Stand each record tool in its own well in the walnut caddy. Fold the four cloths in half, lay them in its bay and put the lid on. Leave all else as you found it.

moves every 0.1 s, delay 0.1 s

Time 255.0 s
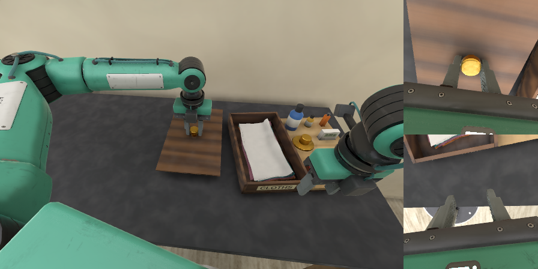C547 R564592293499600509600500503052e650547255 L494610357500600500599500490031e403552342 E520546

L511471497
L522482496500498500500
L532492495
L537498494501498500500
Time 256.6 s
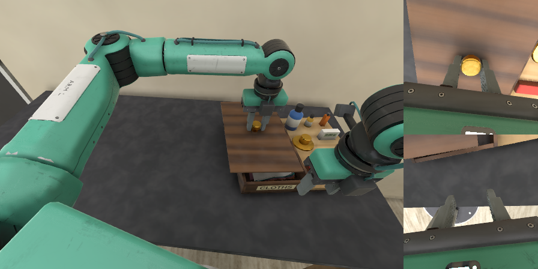C547 R564592293499600509600500503052e650547255 L544599350500600500600500502031e452545350 E520546

L516502497500499499500
L509506498
L503508499
L500509499500500500500
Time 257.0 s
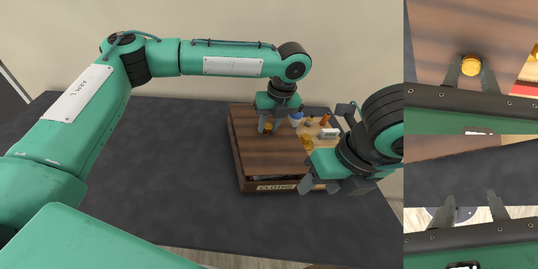C547 R564592293499600509600501503052e649547255 L552601349500600500600500504031e459545349 E520546

L499507499
L499504499
L499502499
hold
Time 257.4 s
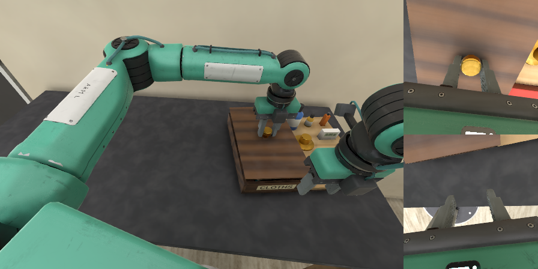C547 R564592293499600509600501503052e650547255 L552605349500600500600500504031e460547350 E520546

hold
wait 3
L497498499
hold
hold
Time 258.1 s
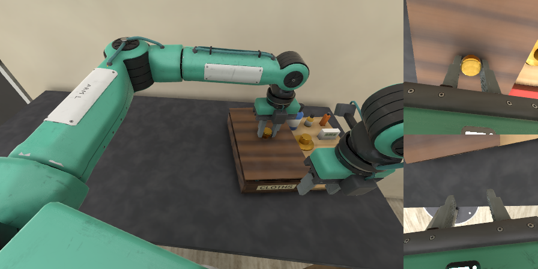C547 R564592293499600509600501503052e649547255 L552606348500600500600500504031e460547350 E520546

hold
L500498499
hold
L500499499
L500500499
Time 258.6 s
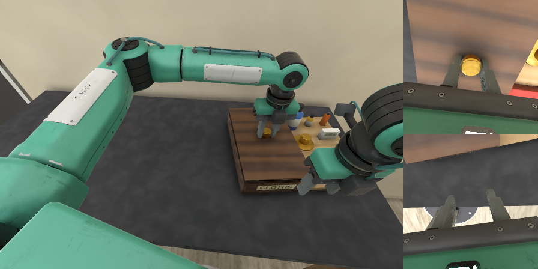C547 R564592293499600509600501503052e650547255 L552606348500600500600500504031e460547350 E520546

L499501499
L499501499
L499501499
L499500499
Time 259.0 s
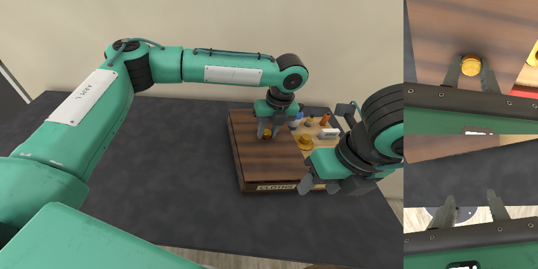C547 R564592293499600509600501503052e650547255 L552607348500600500600500504031e460548350 E520546

L499500499
L498500500
hold
hold
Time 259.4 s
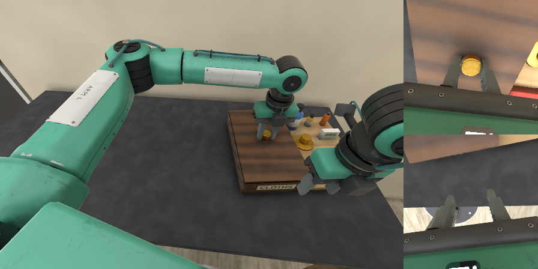C547 R564592293499600509600501503052e650547255 L552608348500600500600500504031e460549350 E520546

hold
L499498499
L499499499
L499501499
L499501499
L499500499
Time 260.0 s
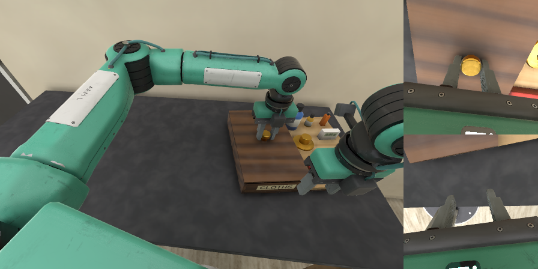C547 R564592293499600509600501503052e650547255 L552609348500600500600500504031e460549350 E520546

L499500499
L499500499
L499501499
hold
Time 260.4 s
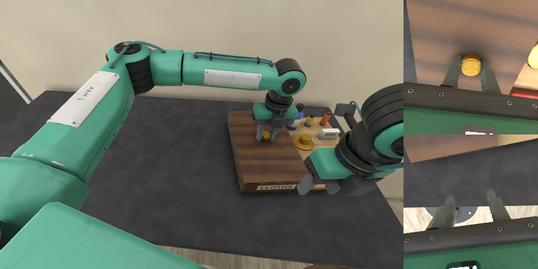C547 R564592293499600509600501503052e650547255 L552610349500600500600500504031e460550350 E520546

hold
L499501499500500500510
L499499499500500500529
hold
L499497499
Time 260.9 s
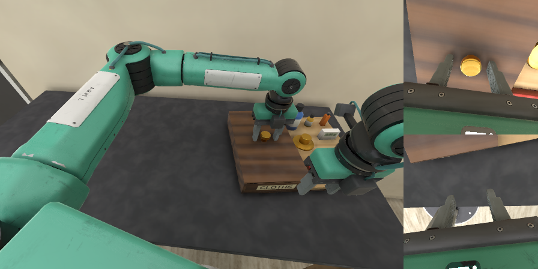C547 R564592293499600509600501503052e650547255 L552610348500600500600500504060e460550350 E520546

L499498499
L499499499500500500510
hold
L499499500
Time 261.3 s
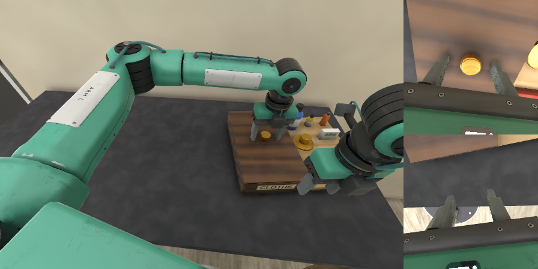C547 R564592293499600509600501503052e650547255 L552609348500600500600500504070e460550350 E520546

hold
hold
L499499499
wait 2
L499495499
L499491499500500500506
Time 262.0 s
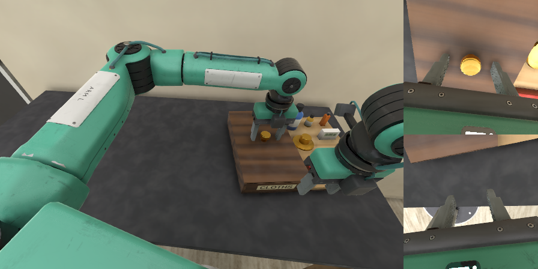C547 R564592293499600509600501503052e650547255 L552609348500600500600500504070e460550350 E520546

L499483499e501489499
L499476500500500500508
L498467499
L497462498500500499507
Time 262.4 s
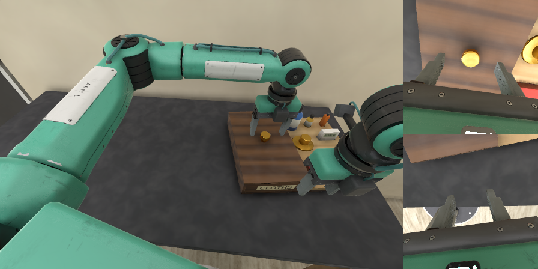C547 R564592293499600509600501503052e650547255 L552602348499600500600501504084e460546350 E520546

L491463498
L482468496500501500503
L471477494500503500500
L463484492500504500500e467491501
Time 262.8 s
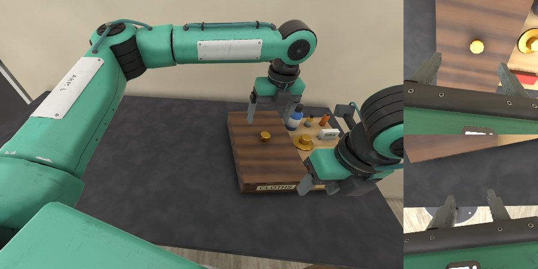C547 R564592293499600509600501503052e650547255 L547588347500600500600500502094e457540349 E520546

L457490490500505500500
L455493489500505501505
L454494490500505501500
L454494490500505500503
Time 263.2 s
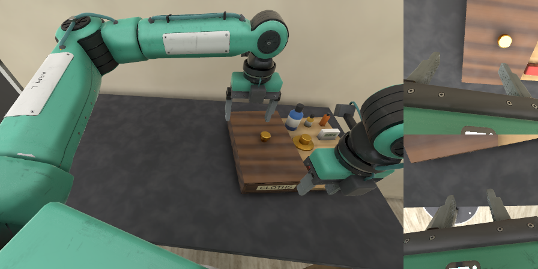C547 R564592293499600509600501503052e650547255 L530584343500600500600500495099e441537349 E520546

L453494489500505500500
L453493489499505500500e456501492
L454493489499505501500e457499490
L455494490500505501505
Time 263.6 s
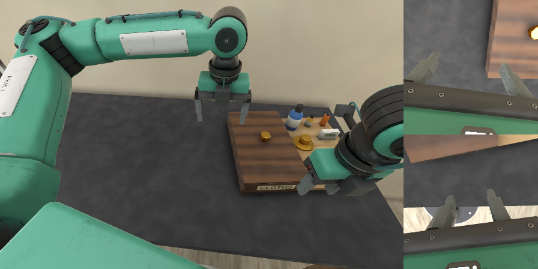C547 R564592293499600509600501503052e650547255 L513582340501600500599499489102e422538347 E520546

L456494490500504501500
L459494490500504500500
L464495491500504500500
L469496493500503501503
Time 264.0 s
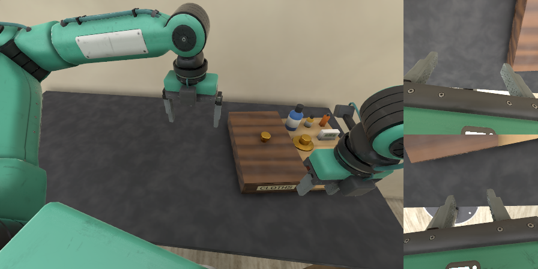C547 R564592293499600509600501503052e650548255 L494580335501600501598500482107e404539341 E520546

L476496494500502501500
L481496495500502500500
L487497496500502500500
L491498497
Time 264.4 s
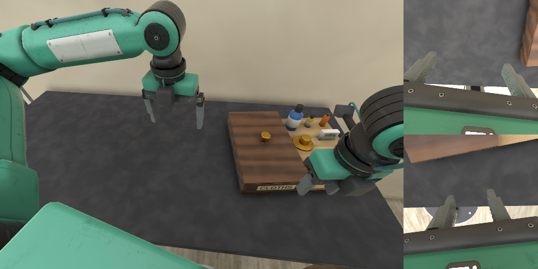C547 R564592293499600509600501503052e650548255 L484579333500600501598500478110e394540336 E520546

hold
hold
hold
hold
hold
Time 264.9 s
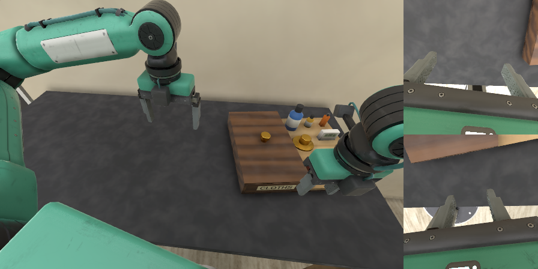C547 R564592293499600509600500503052e650548255 L482578333500600501597500478110e392541335 E520546

L501500499
hold
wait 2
R502498498500500500505
R506496497500501500513
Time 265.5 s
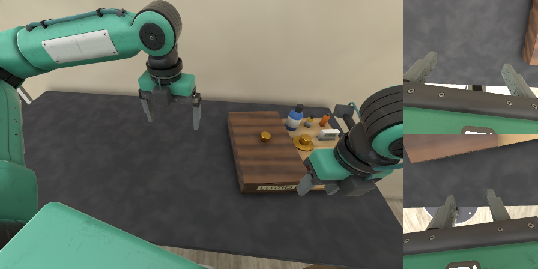C547 R564592293499600509600500503052e650547255 L483579333500600501597500478110e392541335 E520546

R513492495499502500500
R519488493498503500514
R526483491498505500500
R531481488498506500513
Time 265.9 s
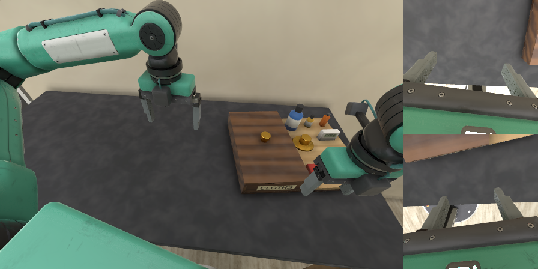C547 R569590292499600507600501501079e653547250 L483579333500600501597500478110e392541335 E520546

R533480487497506500500
R533479488497505500510e509494466
R529481490497505500500
R525484491498504499506
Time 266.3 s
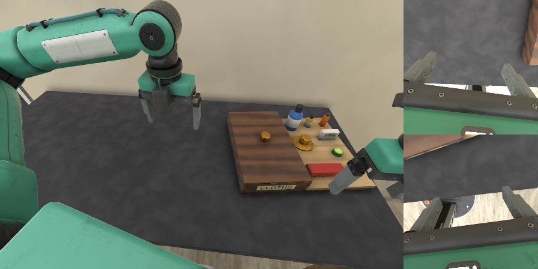C547 R582581287499600503600501493102e658545235 L483579333500600501597500478110e392541335 E520546

R520488493498503499500
R516490495499503500500
R511493496499502500500
R506495497
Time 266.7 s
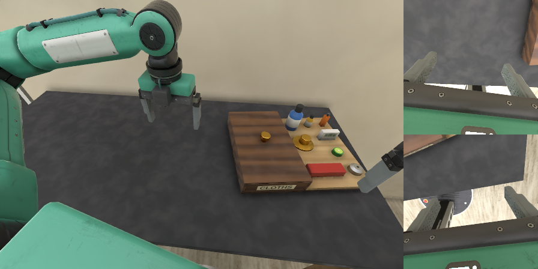C547 R591576285500600501599501487108e660545226 L483579333500600501597500478110e392541335 E520546

R502497498
R500499499500501500500
hold
hold
